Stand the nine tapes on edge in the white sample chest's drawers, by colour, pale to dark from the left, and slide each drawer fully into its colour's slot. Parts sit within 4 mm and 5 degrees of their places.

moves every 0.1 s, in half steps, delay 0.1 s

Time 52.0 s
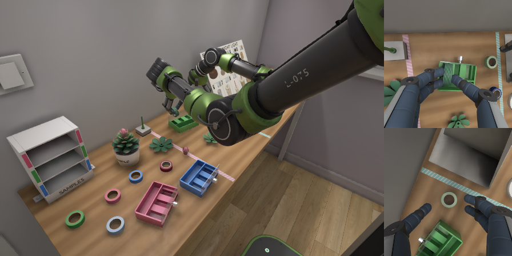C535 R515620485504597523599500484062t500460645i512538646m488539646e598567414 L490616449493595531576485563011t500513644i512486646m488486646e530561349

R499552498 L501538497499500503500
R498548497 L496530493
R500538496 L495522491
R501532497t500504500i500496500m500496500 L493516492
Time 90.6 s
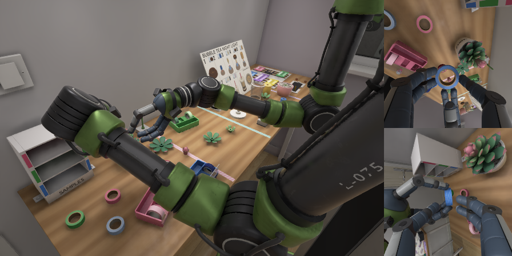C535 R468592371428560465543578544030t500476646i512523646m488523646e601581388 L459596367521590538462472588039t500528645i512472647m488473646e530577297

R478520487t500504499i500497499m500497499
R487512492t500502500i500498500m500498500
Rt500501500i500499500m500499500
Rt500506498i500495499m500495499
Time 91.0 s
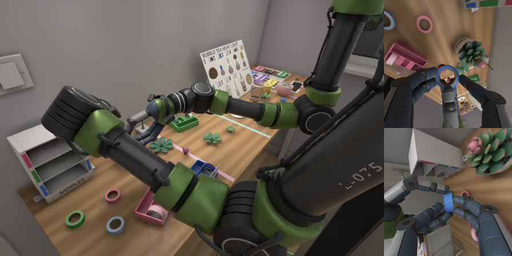C535 R464595370428559465543579544020t500481645i512518646m488518646e598581389 L459596367521590538462472588039t500528645i512472647m488473646e530577297

Rt500503500i500498500m500498500
Rt500504500i500496500m500496500
Rt500501500i500499500m500499500 Lt500496499i500504499m500503500
Rt500505497i500495498m500495498 Lt500499500i500501500m500501500
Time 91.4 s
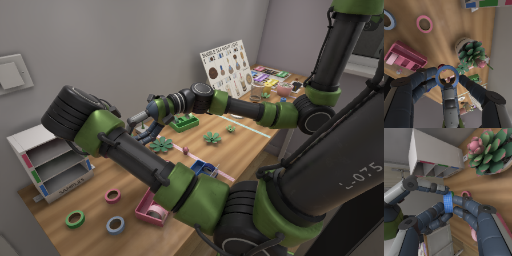C535 R464595370428560465543579544013t500485645i512516647m488516647e598581389 L459596367521590538462472588039t500528645i512472647m488472647e530577297

Rt500509496i500492497m500492497 Lt500501500i500499500m500499500
Lt500502500i500498500m500498500
R504496499i500492497m500492497 L502498500t500501500i500499500m500499500
R510490502t500508497 L499490496t500501500i500499500m500499500
R519486507502498498500 L499480490t500506500i500494500m500494500
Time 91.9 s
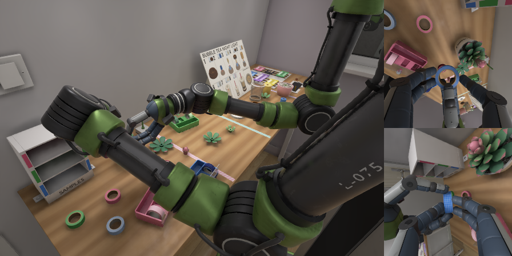C535 R465595370428560465543579544011t500487644i512515646m488515646e599581389 L459596367521590538462472588042t500530646i512470647m488471647e529577297

R521486507505496493500 L496472486498500500500t500510500i500491500m500489500
R525490506508492487500 L494472485494500503500
R537498503513488478500 L482486476489500506500m500494500
R557506502516484469500 L473502468485500508500m500498500
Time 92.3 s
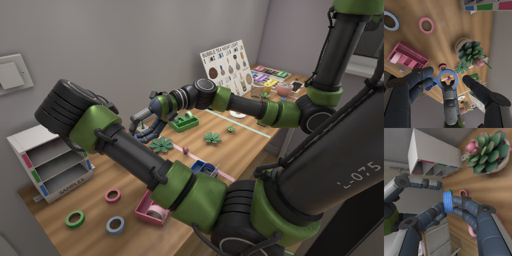C535 R467593371430563465545576547011t500487644i512515646m488515646e600581388 L459592365521591537462473588058t500538646i512463647m488463647e528576297

R581516502519482463500 L458522452481500511500
R601526501518482461500 L449538441480500513500
R615534501518482461500 L442550434479500511500
R623540498519482463500 L437556432479500511500
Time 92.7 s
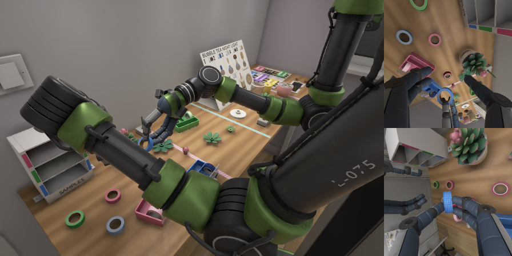C535 R482596371450580466554559560011t500487644i512515646m488515646e604581387 L451596357515595527463480591062t500540646i512462647m488461647e525575297

R625544496521480463500 L437560432481500511500
R623548496521480463500 L435562433481500511500
R615548495520480461500 L440564434481500511500
R602548495520480461500 L442566436481500511500
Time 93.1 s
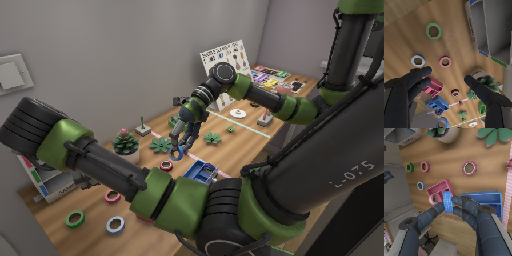C535 R503604371471592472557540572011t500487644i512515646m488515646e613579386 L440606345509598516464488593062t500540646i512462647m488461647e521574295

R582544496519480463500 L449562445480500513500
R560536497517482467500 L457556454480500513500
R536526497514486474500 L471540470481500511500
R518516497509490480500 L483526482487500508500
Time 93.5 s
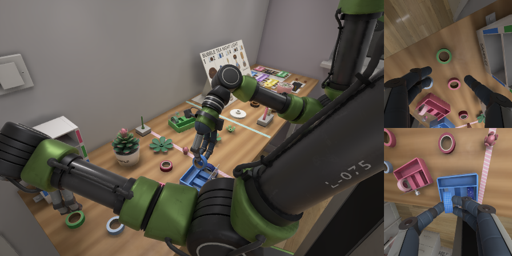C535 R517612371494598481555520581011t500487644i512515646m488515646e613579387 L431617336503600505465496594062t500540646i512462647m488461647e518573295

L495512493493500505500
R504504499503498493500
L502500500498500502500
hold
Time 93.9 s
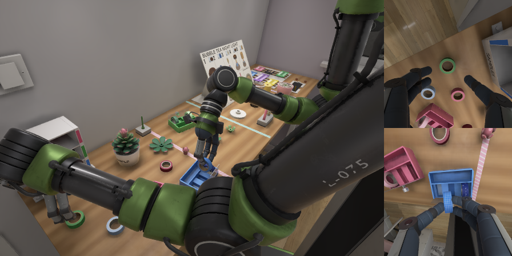C535 R518613371501599484554513583011t500487644i512515646m488515646e611580388 L429619334500600500465500594062t500540646i512462647m488461647e518573295

hold
R500516500498500500500 L502508500
R500532502 L502520500
R500544502 L504538499
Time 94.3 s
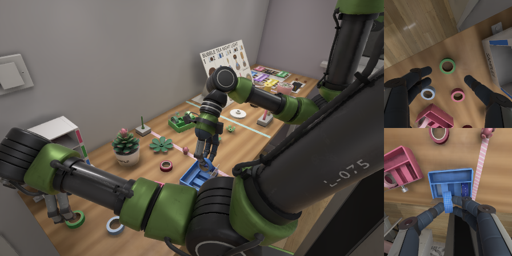C535 R518614370502599484554513583011t500487644i512515646m488515646e611580388 L429620334500600500465500594062t500540646i512462647m488461647e518573295

R502546502498500502500 L502548500
R505540503 L502552498
R507532505 L502548498
R507524507 L502540500
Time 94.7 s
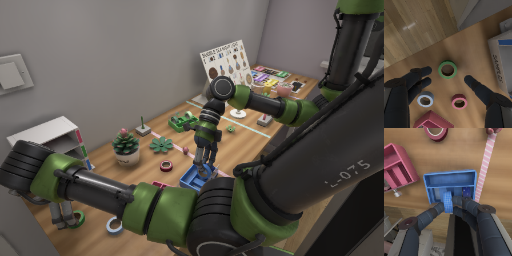C535 R518621371501599483553514583011t500487644i512515646m488515646e612579387 L429627334500600500465500594062t500540646i512462647m488461647e519573295

R507518507502500500500 L502532500t500496500i500504500m500504500
R502514502509500495500 L502524500t500488500i500512500m500512500
R497512494517500489500 L502520500t500488500m500512500
R494512489522500487500 Lt500497500i500502500m500502500
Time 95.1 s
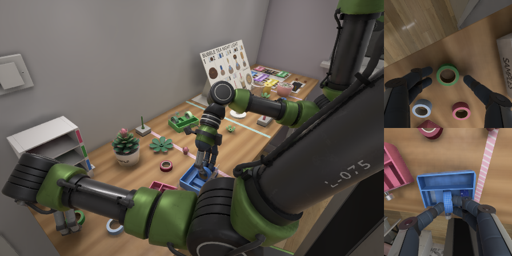C535 R519625372502599484554513583011t500487644i512515646m488515646e613579387 L429633334500600500465500594055t500536646i512465647m488464647e519573295

R494510487522500487500 Lt500493498i500506499m500505499
R495506491517500489500 Lt500498499i500502499m500502499
Lt500493499i500506499m500506499
R500500498 Lt500490498i500509498m500508499
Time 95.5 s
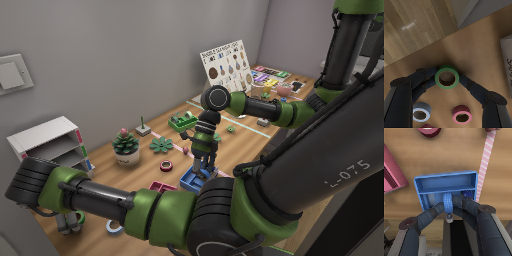C535 R518627370509599496554498584011t500487644i512515646m488515646e608580390 L429635334500600500465500594040t500528645i512471647m488471646e519573295

Lt500488497i500510498m500509498
Lm500509498
Li500510498m500509498
Rt500504499i500496499m500496499 L502494500
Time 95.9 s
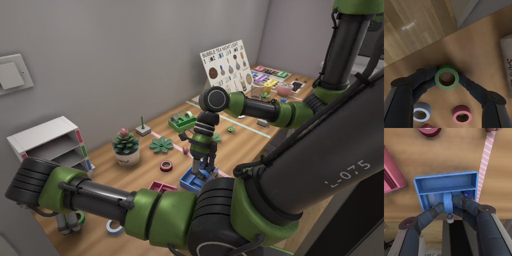C535 R518627370510599498554497584011t500487644i512515646m488515646e607580390 L429635334500600500465500594038t500527645i512472646m488472646e519573295

Rt500499500i500499500m500499500 L502484500
Rt500499500i500502500m500502500 L502476502504500497500
Rt500497500i500503500m500503500 L505472503507500493500
R502490500t500497500i500504500m500504500 L516466512514500486500
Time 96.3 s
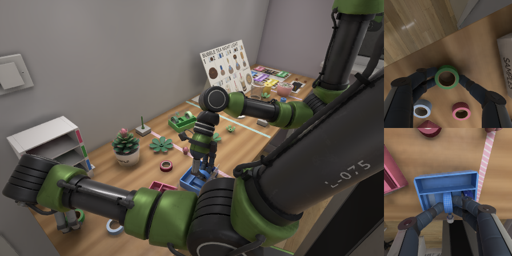C535 R518627370510599497554497584014t500485644i512516646m488516646e607580390 L429633334501600501465499594038t500527645i512472646m488472646e519573295

R502476500 L530456524519500481500
R502462500498500502500t500497500i500503500 L546446540525500476500
R502456500t500497501m500502500 L560440552525500476500
R500454502495504509500t500494501i500504500m500504500 L570440562525500476500
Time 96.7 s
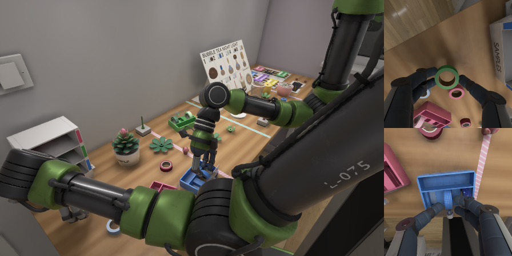C535 R517622370509600497554498584021t500481644i512520646m488519646e607580390 L436624340513598514464492593038t500527645i512472646m488472646e519573295

R495456507490506518500 L576440566523498478500
R486450512486510526500m500503500 L579442569521498481500
R471440522483514533500 L579444569519500481500
R454426529481516537500t500499500 L579446569519500481500
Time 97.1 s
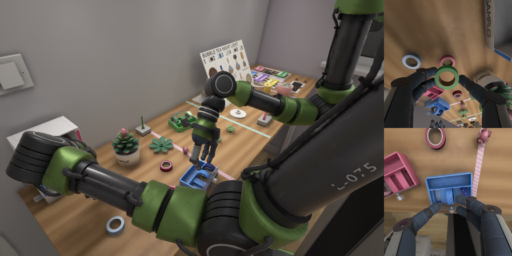C535 R516615371499600491557508582029t500476645i512523646m488523646e610580389 L447616351523594525462485591038t500527645i512472646m488472646e523575295

R440418535480516539500i500501500 L579448569521500481500
R431414539480516539500 L579450569521500479500
R425414541480516539500 L579452571521500479500
R425418539480518541500 L579452571523500478500
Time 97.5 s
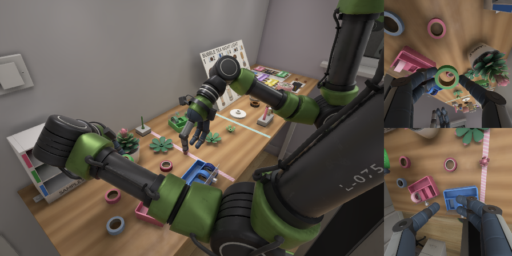C535 R503600378473594479560533573031t500476645i512523646m488523646e609580386 L462606364534586537460478589038t500527645i512472646m488472646e529577296

R429428537480518541500 L579456571525498476500
R440444529480516539500 L572462562527498476500
R451462521481516537500 L558472550525498476500
R465478511484514531500 L539484533521500481500
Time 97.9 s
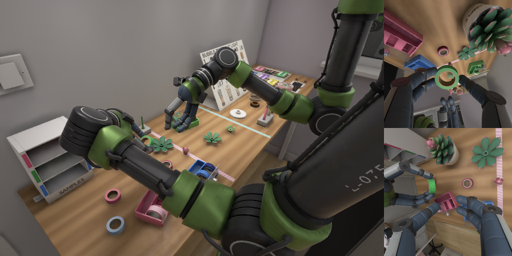C535 R491590383451582472556555562031t500476645i512524646m488523646e607580385 L474599376545575548456472585038t500527645i512472646m488472646e534578296

R479492505487510524500 L523492519518500485500
R490498501492506515500 L513498508513500490500
hold
R500500500499502504500
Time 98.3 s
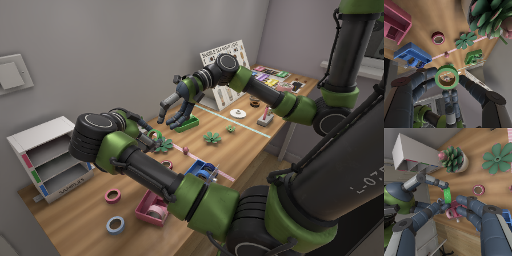C535 R488588384441575470553564556031t500476645i512524646m488523646e610580383 L477598378550567554453468582038t500527645i512472646m488472646e535578296

hold
hold
hold
R495506495
R488516490502500502500
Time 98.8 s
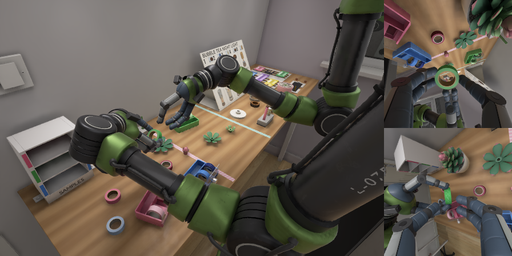C535 R488589384440574471553564556031t500476645i512524646m488523646e610580383 L477598378550567555453468582038t500527645i512472646m488472646e535578296

R480524485502498502500
R477530483t500504500i500496500m500497500
R478528485t500511500i500489500m500489500
R482524488t500503500i500498500m500498500
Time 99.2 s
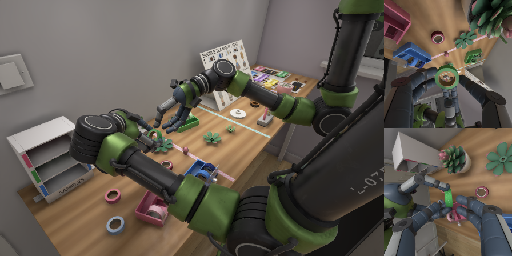C535 R484593382440574471552564557028t500477645i512522646m488522646e608580385 L477598378550567555453468582038t500527645i512472646m488472646e535578296

R489514494t500502500i500498500m500498500
Rt500504500i500495500m500495500
Rt500505500i500496500m500496500
Rt500505500i500495500m500495500
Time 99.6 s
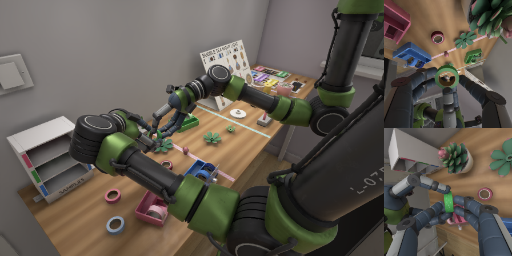C535 R482595381440574471552564557016t500483645i512517647m488516647e607580385 L477598378550567555453468582038t500527645i512472646m488472646e535578296

Rt500501499i500499499m500499499
Rt500505497i500495498m500495498 Lt500492499i500507499m500507499
Rt500509496i500492497m500492497 Lt500497500i500502500m500502500
Rt500510496i500492497 Lt500501500i500499500m500499500
Ri500491497m500491497 Lt500502500i500498500m500498500
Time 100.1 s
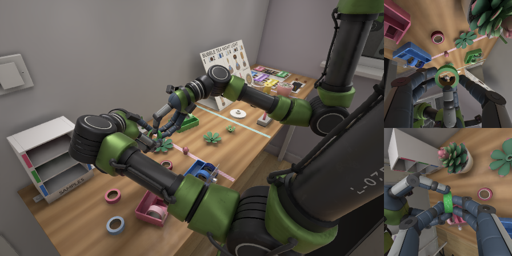C535 R482595381440574471552564557011t500486644i512515646m488515646e607580385 L477598378550567555453468582039t500528645i512472647m488472647e535578296

R504496499 L502498498t500500499i500500499m500501500
R511486504 L495490491t500500499i500499500m500499500
R522478515 L487480484t500506500i500494500m500494500
R528478540502500500500 L485478482496502503500t500512500i500490500m500488499
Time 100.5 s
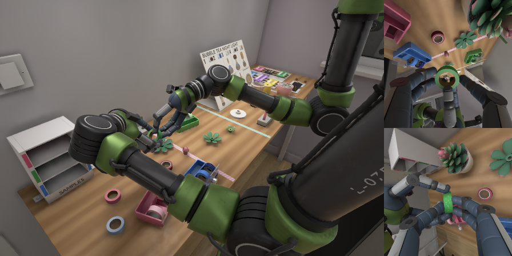C535 R483594381440574471552564557011t500487644i512514646m488514646e608580385 L477597378550567555453468582042t500530645i512471646m488470647e534578296

R532486568502502498500 L488480486493504507500t500512501m500491500
R530498595506502489500 L495490493486506516500t500507500m500495500
R528506609510504482500 L502500502481508523500t500502500
R526514621513504476500 L514516510476512530500
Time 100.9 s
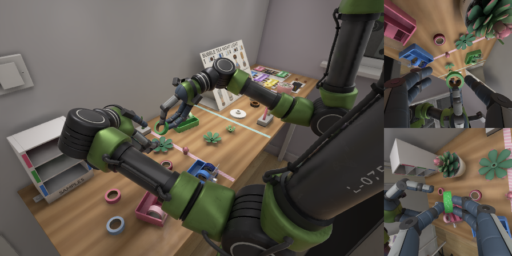C535 R488592393442577473554562557011t500487644i512514646m488514646e605580383 L475595375547572550457469585063t500541645i512462646m488461646e532578297

R525520630514506474500 L521530517474514532500
R524526634514506474500 L528542524473514534500
R524528634514506474500 L532552528471514535500
R522532632514506474500 L535560531471514537500
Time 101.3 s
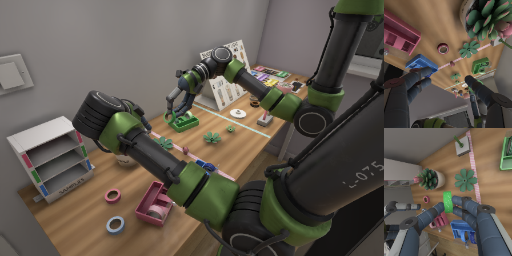C535 R492596412451585479562551560011t500487644i512514646m488514646e597581386 L477600378538585537467475591063t500541645i512461646m488461646e534578298

R520534633516506473500 L537562533471514537500
R519538631516506473500 L537564533471514537500
R519542627518506471500 L535560529473514534500
R515546617518508469500 L528552524474514532500
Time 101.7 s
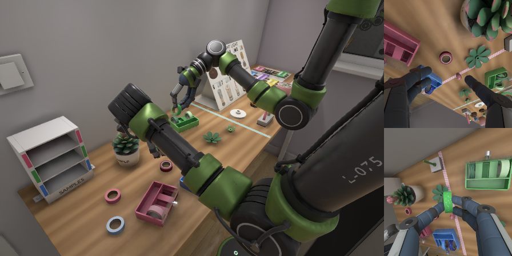C535 R496603437466593489572534561011t500487644i512514646m488514646e585581397 L483612383519597516481487597063t500541645i512461646m488461646e539579301

R513546603518508469500 L521542517476514530500
R509544577515506476500 L514528510481510525500
R507538549510504484500 L509516505487508518500
R505524523 L504506499492504511500
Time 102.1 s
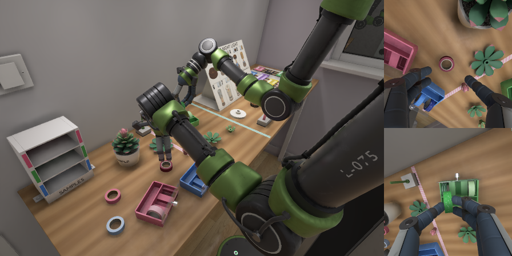C535 R498610453480598497578517560011t500487644i512514646m488514646e579579404 L486618386505600503488497599063t500541645i512461646m488461646e541579302

R503510508 L504502497
hold
hold
hold
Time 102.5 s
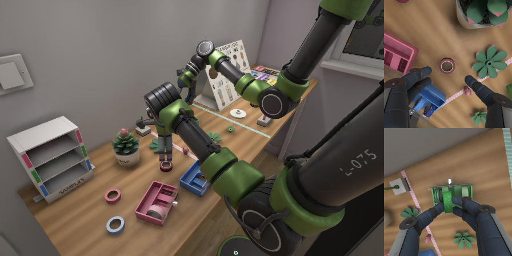C535 R498614457483599500579514560011t500487644i512514646m488514646e579579405 L486619386500600500490500600063t500541645i512461646m488461646e542579303

hold
hold
R499498496
hold
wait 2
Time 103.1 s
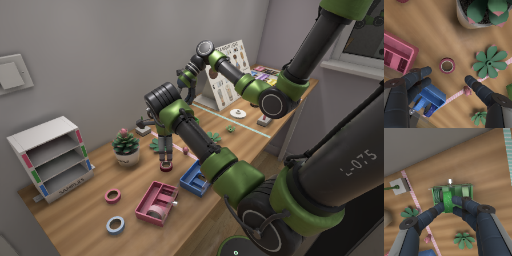C535 R498614456483599500579514560011t500487644i512514646m488514646e578579405 L486619386500600500490500600063t500541645i512461646m488461646e542579303

R502514498500500498500 L500508498
R502530500502500498500 L499520496
R502542500 L499538494502500500500
R502544500 L501548494
R506538501 L501552494
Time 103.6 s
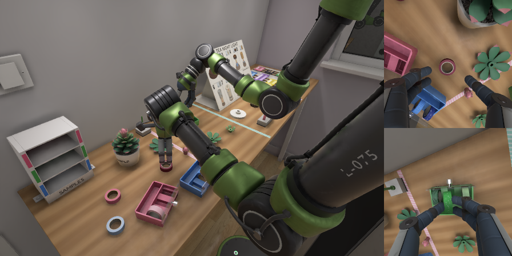C535 R498619457484599500579512560011t500487644i512514646m488514646e579579404 L486624386500600500490500600063t500541645i512461646m488461646e542579302

R508530503 L501550496
R509522505 L499542496
R508516503 L502532498t500496500i500504500m500504500
R502512500507500493500 L502524498t500488500i500512500m500512500
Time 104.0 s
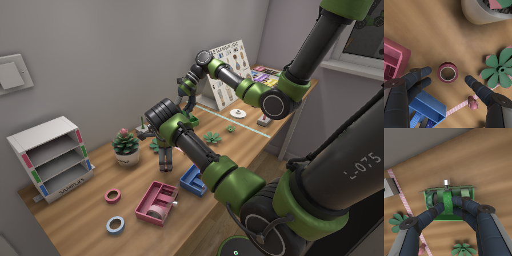C535 R499624457484599500579512560011t500487644i512514646m488514646e579579404 L486631386500600500490500600063t500541645i512461646m488461646e543579301

R495512493512500484500 L502520498m500512500
R488510490517500479500 Lt500498500i500501500m500502500
R488510488517500479500 Lt500494499i500504499m500504499
R493506491512500486500 Lt500499500i500501500m500501500
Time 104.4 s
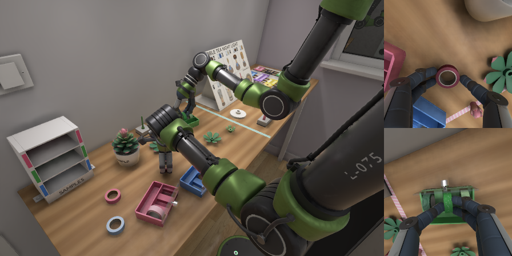C535 R498626457493599507580502561011t500487644i512514646m488514646e578579403 L486635386500600500490500600045t500532645i512470646m488470647e543579301

R497502494 Lt500494499i500505499m500505499
Lt500492498i500507499m500508499
Lt500489497i500509498m500509498
hold
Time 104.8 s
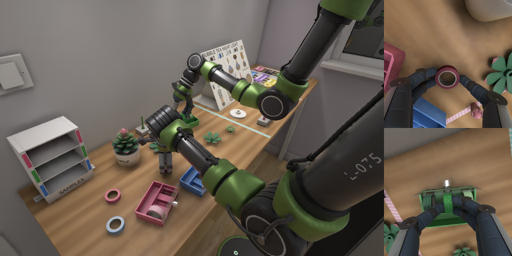C535 R498627456497599511579496561011t500487644i512514646m488514646e577579403 L486635386500600500490500600039t500528644i512472646m488472646e543579301

Lt500489498i500509499m500509499
Rt500504499i500496499m500495499 L500496498t500490498m500509498
Rt500500499i500499500m500499500 L502486498i500509498
Rt500499500i500501500m500501500 L502480498502500498500
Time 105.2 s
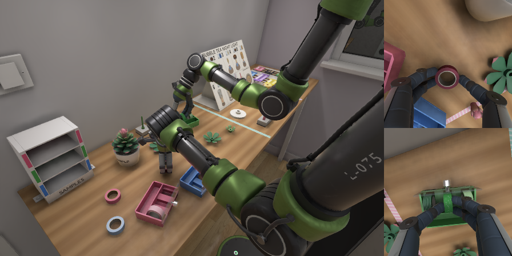C535 R498627456497599511579496561011t500486644i512515646m488515646e577579403 L486635386500600500490500600038t500528645i512473646m488473646e543579301

Rt500498500i500503500m500503500 L502478498503498495500
R502490498t500497500i500504500m500504500 L499478496507496491500
R502474498 L495474495510494486500
R501452494t500497500 L493468493513492482500
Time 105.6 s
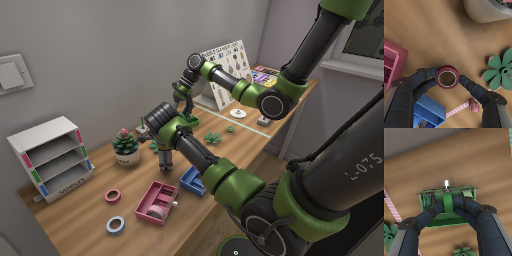C535 R498627456497599511579496561017t500483645i512518646m488518647e577579403 L486631386503600503489498599038t500528645i512473646m488473646e542579301

R500430484t500497501 L490458489517492479500
R499420466t500494501i500505500m500505500 L488448488519490477500
R498420446496500503500 L487442484521490477500
R497428424493498509500t500496500 L485438482521490475500
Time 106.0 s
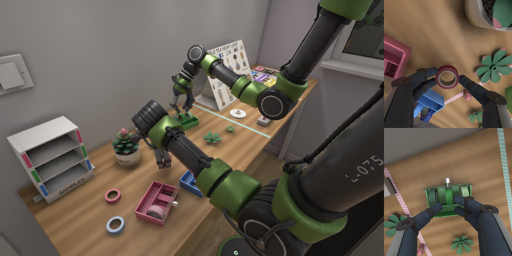C535 R497616453497599511580496561025t500479645i512521647m488521647e577579402 L484624384515598513483490598038t500528645i512473646m488473646e541579300

R496432406487496520500t500498500 L483438480521490475500
R494436392482494529500 L481436481521490475500
R495438382480494531500t500499500 L481436481521490475500
R494442376480494531500 L483438480521490477500
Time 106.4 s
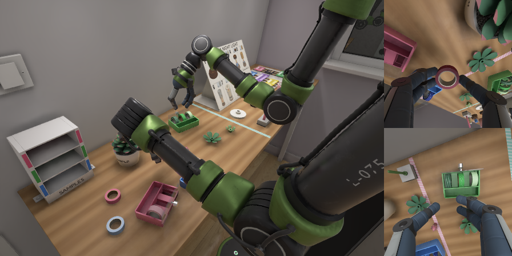C535 R496604438485599503578510562031t500476645i512524647m488524647e584581396 L482614382528593526475481595038t500528645i512473646m488473646e538579298

R491444372480494531500 L483440482521490477500
R491448370478494532500 L484446484519490475500
R489452370478494532500 L484452486519490475500
R489458370477494534500 L488460488519490475500
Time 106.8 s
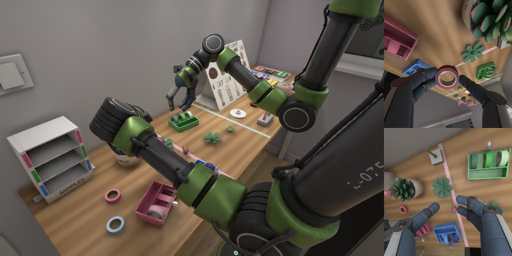C535 R494595416468594492572530562031t500475645i512524647m488524647e593581389 L479604379538584538466474591038t500528645i512473646m488473646e535578298

R487462371477494536500 L492468489521490477500
R486468379477494538500 L495478493519492479500
R486478393477494538500 L497486494515492482500
R485488415480494531500 L500494498512494484500
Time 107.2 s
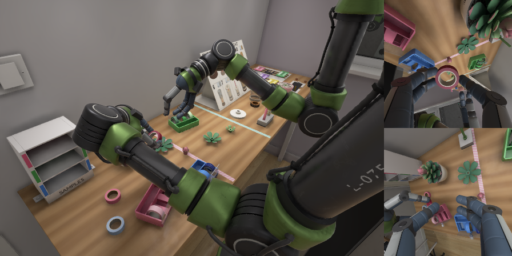C535 R491589397452586481563549560031t500475645i512524647m488524647e603581385 L477599378546575548459470586038t500528645i512473646m488473646e534578296

R485500438485496522500 L502498500508496489500
R488504461490498514500 L502500500507498493500
R493504479
hold
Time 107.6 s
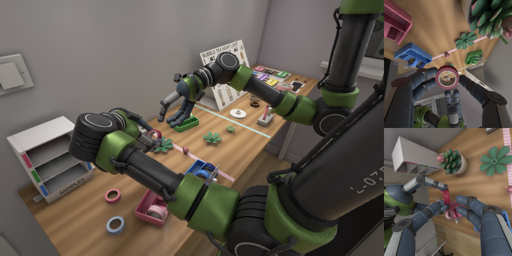C535 R488588385441576472554563556031t500475645i512524647m488524647e610580383 L477598378550568554454468583038t500528645i512473646m488473646e534578296

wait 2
R502500500
hold
R498504498
R491512495500500502500
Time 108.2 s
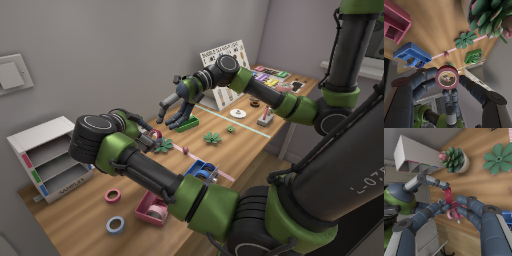C535 R488589384440575471553564556031t500475645i512524647m488524647e610580384 L477598378550567554454468583038t500528645i512473646m488473646e534578296

R484520490
R480530487
R478530487t500508500i500492500m500491500
R480528489t500502500i500499500m500498500
